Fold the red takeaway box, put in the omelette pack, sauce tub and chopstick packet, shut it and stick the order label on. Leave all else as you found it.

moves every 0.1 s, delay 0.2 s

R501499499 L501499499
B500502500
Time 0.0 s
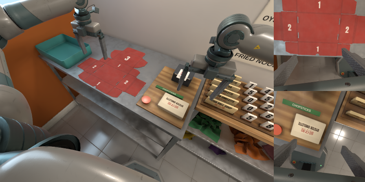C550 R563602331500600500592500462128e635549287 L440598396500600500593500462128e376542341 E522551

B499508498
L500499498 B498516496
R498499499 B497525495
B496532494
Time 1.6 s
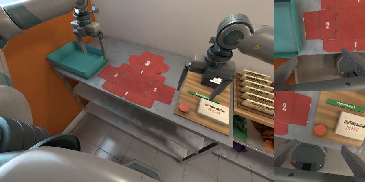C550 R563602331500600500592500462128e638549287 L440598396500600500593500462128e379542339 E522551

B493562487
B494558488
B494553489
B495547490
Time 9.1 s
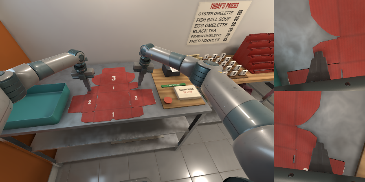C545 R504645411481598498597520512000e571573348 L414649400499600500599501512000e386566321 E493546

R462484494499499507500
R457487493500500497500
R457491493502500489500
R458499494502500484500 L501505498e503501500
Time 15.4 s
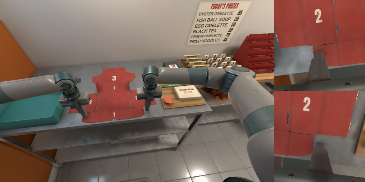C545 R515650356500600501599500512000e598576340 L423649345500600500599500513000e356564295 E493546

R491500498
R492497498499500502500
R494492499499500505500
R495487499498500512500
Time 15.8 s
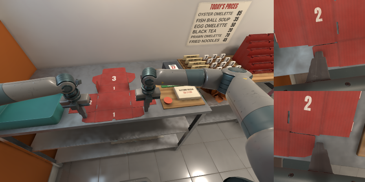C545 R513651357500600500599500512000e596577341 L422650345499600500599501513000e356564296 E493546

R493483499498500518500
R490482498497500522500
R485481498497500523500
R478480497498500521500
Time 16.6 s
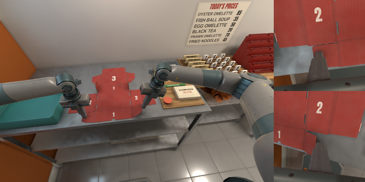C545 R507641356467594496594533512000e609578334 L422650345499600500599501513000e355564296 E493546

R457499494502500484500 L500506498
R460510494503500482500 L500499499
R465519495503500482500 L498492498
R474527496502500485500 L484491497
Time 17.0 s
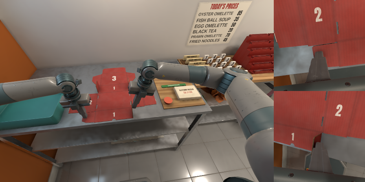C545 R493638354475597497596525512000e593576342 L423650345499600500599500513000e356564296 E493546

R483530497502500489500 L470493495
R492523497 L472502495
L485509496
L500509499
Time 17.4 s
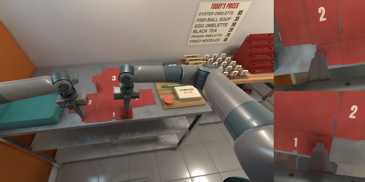C545 R483646352494600499599506513000e572577346 L418648344500600500599500513000e354563291 E493546

L507506501
L509501502
L510500502
L509496501500500498500
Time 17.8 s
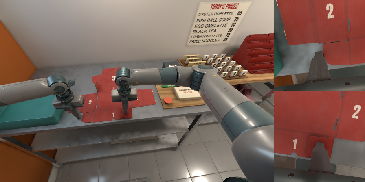C545 R482649353496600500599504512000e569578347 L415651343500600500599500513000e352564290 E493546

L510492501501500494500
L511487501502500487500
L512483501503501481500e484497476
L514481501503500477500
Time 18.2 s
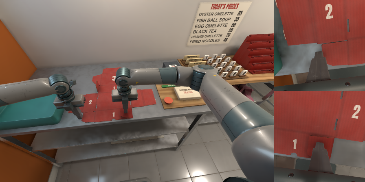C545 R483649353497600500599503512000e570577347 L416650344500600500599500513000e353564290 E493546

L518480502503500476500
L524481503503500479500
R498505498 L531482505503500483500
L540484506502501492500
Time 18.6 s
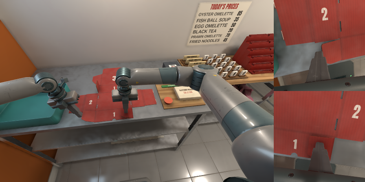C545 R483649353497600500599503512000e570577347 L418644344522597502597478513000e347563281 E493546

L543487506500500502500
L544491505499500511500e531493549
R501503499 L543499505498500517500e539490558
R505492499499500503500 L540510504498500518500
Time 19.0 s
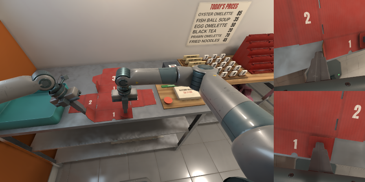C545 R482649353496600500599504513000e569577347 L429639346533594504593466512000e348564283 E493546

R510479500499500505500 L535519504498500518500
R522467502499500505500 L527527503498500515500
R534463503500500503500 L519530501499500511500
R545472504500500500500 L511523499499500507500
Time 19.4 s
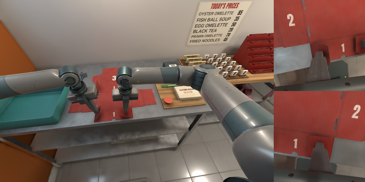C545 R483646352494600499599506512000e572576346 L443641347514599502598486512000e362561302 E493546

R548483504501500497500 L505512499500500503500
R536493503
L500503499500500499500
L497492498500500497500
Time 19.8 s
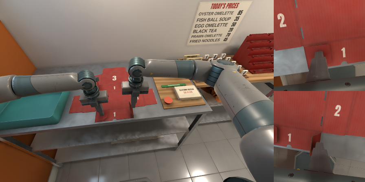C545 R496636354492600500599508512000e585571345 L447648348503600501599497513000e371564310 E493546

L491479497500500494500
L479467496
R500498498 L467463495
L456472493500500501500e472482473
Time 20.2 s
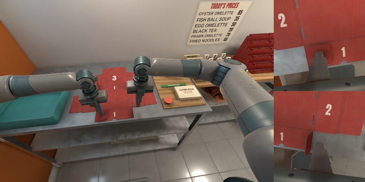C545 R501636354494600500599506513000e589570344 L447646347506600500599494513000e368563308 E493546

L453483493500500503500e475484474
L465493494
hold
hold
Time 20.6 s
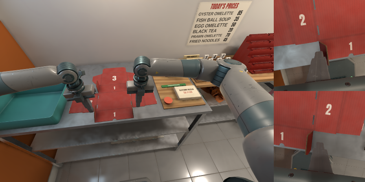C545 R501636355494600500599506513000e589570344 L433636346507600501599493513000e358558299 E493546

L500499499
L501499499500500501500
hold
hold
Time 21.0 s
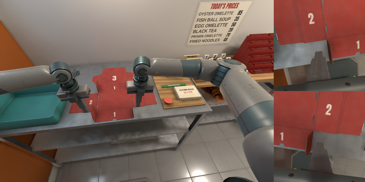C545 R501636354494600500599506513000e589570344 L429636345506600501599494513000e356556296 E493546

R503500485501500500500 L500489504500508500540
R505500471502500499500 L499479509500516501540
R505500460503500499500 L499473515500522501540
R503500457503500499500 L500474519501523501540
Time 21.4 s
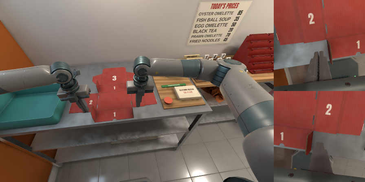C545 R501636354494600500599506512000e589570344 L429635345505600501599495511018e356556296 E493546

R495501460503500500500 L500480524501524501540
R485503464502500500500 L501486528501524501519
R473503474503500500500 L501492531501524501500
R464504483503500499500 L502496532500523501500
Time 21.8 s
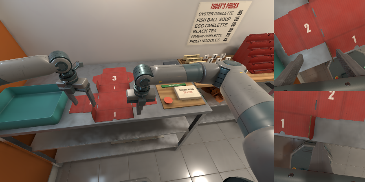C545 R502636340495600504599504513000e589571344 L428627352505600500599495484098e359552299 E493546

R459503490503500499500 L501498532501523501500
R458503493503500500500 L502498533501523501500
R458503495503500500500 L502498532501524501500e520499519
R458503495503500500500 L502498532501524501500e522499520
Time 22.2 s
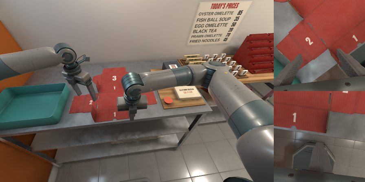C545 R491638333496600508599503513000e576573347 L429625363504600499590496457100e365551305 E493546

R458503495503500500500 L502498532501524501500e522499519
R457503495503500500500 L502498532501524501500e523500519
R457503495504500500500 L502498533502523501500e524501519
R458502495504500500500 L503498533502523501500e525500518
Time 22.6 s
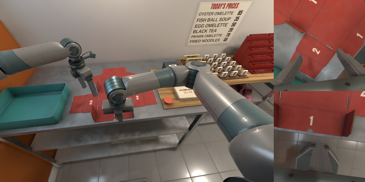C545 R476639332497599511599502513000e559575348 L429625374503600498574497433100e371551311 E493546

R458502495504500500500 L503498533502524501500
R458502496 L503498532501524501500
R458503497503500501500 L502499532501524501500
R458503499504500501500 L502501531501523501500
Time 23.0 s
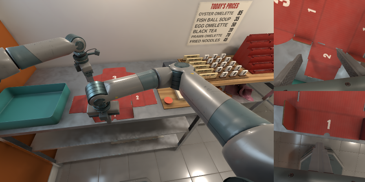C545 R461640330498599515599501513000e543575347 L430624386502600499553498415100e380550317 E493546

R458503503 L502508526502524501500
R461503506504500500500 L502519519502522501500
R473502505 L501537510501516501500
R486501503 L501549503501508501500e512528505
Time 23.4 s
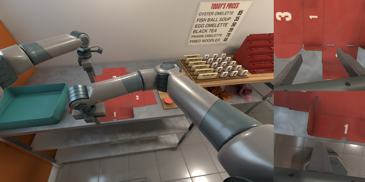C545 R446642330498598518599500513000e529575343 L430625397501600499527499404100e389552323 E493546

R496499505 L502540496e504521500
R500498509 L503520492
R500491512504500501500 L503499489
R499485513508500502500 L502489485
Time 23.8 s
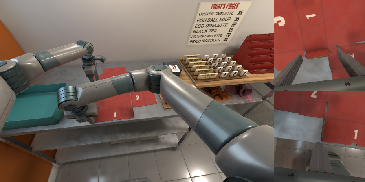C545 R439643332498598520599499512000e522574341 L431640399500600499513499401100e393559324 E493546

R499479517514500502500 L503483481
R499478523518500503500 L503481477
R498480529521500503500 L505482473
R498484533521500503500 L505485470
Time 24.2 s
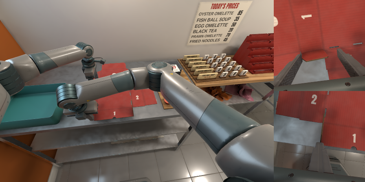C545 R438639336496596527599500513000e522571342 L431638396499600501513501401101e388558322 E493546

R497488534520500502500 L505488470
R497492534519500502500 L504492471497500500488
R497495534515500502500e499498500 L504497472
R498497532511500501500 L504502472497500500487e490499493
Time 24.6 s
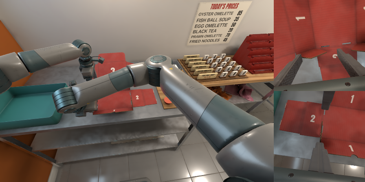C545 R437632346493587549599500513000e520564343 L432631388499600503513503401101e382555319 E493546

R498501531 L504506474
R499505528 L503510477497500499489
R500507520 L503512480
R501508512 L502513484497500500490
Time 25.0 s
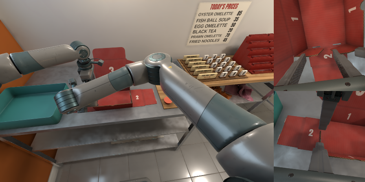C545 R436630357492579561599500513000e520563344 L433630380499600503513503401077e377554316 E493546

L501513489
R504504501499500500500 L502512491498500500495
R514490495496501500500 L502512491
R527475489492501499500
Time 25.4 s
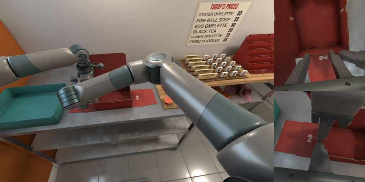C545 R435630361492579561599500513000e520562344 L434632376500600502513502401054e375555314 E493546

R543469491490500499500
R555474497489500498500e555486516
R563486505489500498500
R565494509488500498500
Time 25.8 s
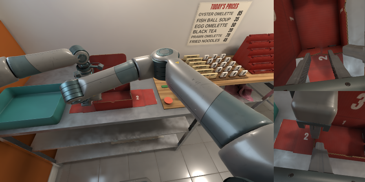C545 R442624359492583556599500513000e528558346 L434632375500600503513503401050e374555314 E493546

R565497513489500498500 L501511494497500500500
R566500515489500498500
R565501518489500498500
R563503521488500498500
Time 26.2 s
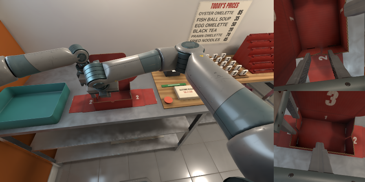C545 R463620361494589545599500513000e550555350 L434631375500600502513502401050e374554314 E493546

R562504524488501498500
R561504525489501498500
R560504525489500498500
R560505525489500499500
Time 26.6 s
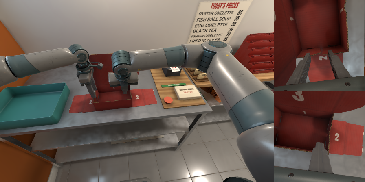C545 R485621368496595532599500513000e572555350 L433631375500600502513502401050e374554314 E493546

R560510525489500499500
R559516523489500498500
R556524520490500498500
R554531517490500498500
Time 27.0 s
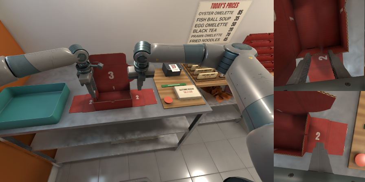C545 R506623377497598519599500513000e591555345 L433631375500600502513502401050e374554314 E493546

R551537515489500498500
R548540514490500498500
R535542510493501499500
R522541506
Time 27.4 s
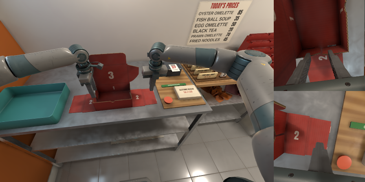C545 R525633384499600506599500513000e601560341 L433631375500600502513502401050e374554314 E493546

R510534503
R504524501
R501513500
hold
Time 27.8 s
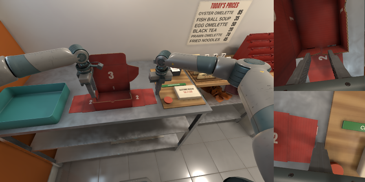C545 R534647386499600499599501513000e604567339 L433631375500600502513502401050e374554313 E493546

hold
hold
R498502499
R496501499
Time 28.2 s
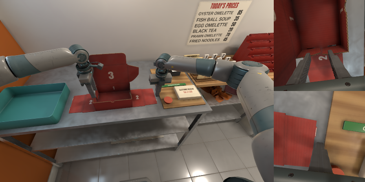C545 R535650387500600500599500513000e604568339 L433631375500600502513502401050e374554314 E493546

R493501498
R491500498500500501500
R491497498499499508500
R493493498498499516500
R495488499497500522500
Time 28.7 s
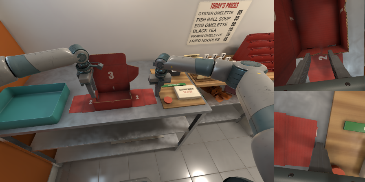C545 R534650387500600500599500512000e603568339 L433631375499600502513502401050e374554314 E493546

R493484499497500525500
R491481498497500525500
R488480498497500524500
R484480497498500520500
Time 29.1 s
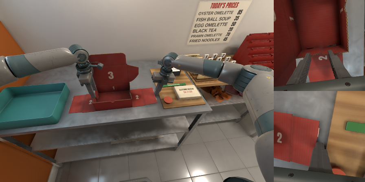C545 R532647386479598497597521513000e611571334 L433631375499600502513502401050e373554314 E493546

R479481497498500514500
R472482496500500505500
R464483495501500496500
R460484494502500487500e462480527
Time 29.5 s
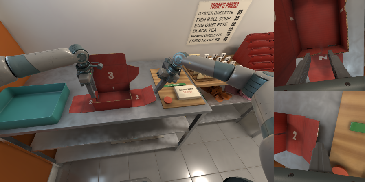C545 R529641386457590494589543511000e617574329 L433631375499600502513502401050e373554314 E493546

R460481494502500481500
R462478494503500478500
R463475494503500477500
R463473494503500477500
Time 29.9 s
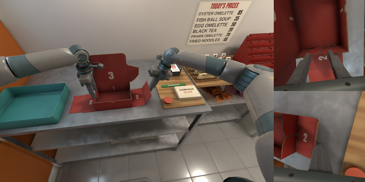C545 R518636385466594496593534512000e608569336 L433632375499600502513502401050e374555314 E493546

R463473494503500478500
R463476494503500484500
R462479494502500491500
R462484494
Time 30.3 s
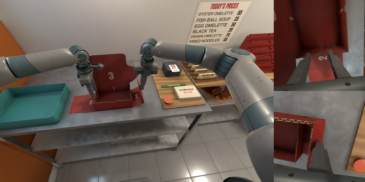C545 R506628383492600499599508513000e587558346 L433632375500600502513502401050e374555314 E493546

R461489494
R461497494
R462503494
R473504496
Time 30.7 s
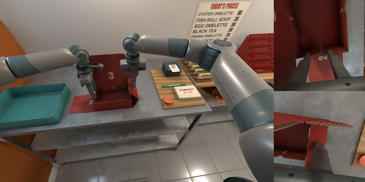C545 R493622381500600500599500513000e572553350 L433632375500600502513502401050e374555314 E493546

R485503497
R495501499
hold
hold
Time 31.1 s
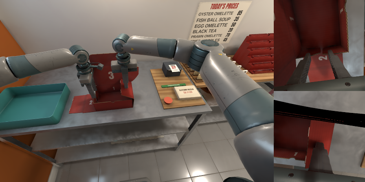C545 R483623380501600500599499513000e563554351 L434632375500600502513502401050e374555314 E493546

R504503500
R509507500501500501530
R512513500505500501500
R512520499511500502540
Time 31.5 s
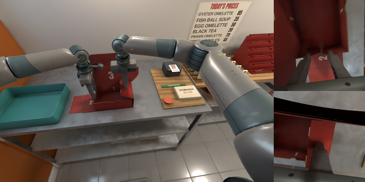C545 R483623380500600500599500513000e562554351 L434632375500600502513502401050e374555314 E493546

R507526497517500502534
R502532495521500502517
R499534494523500503500
R499535493523500503490
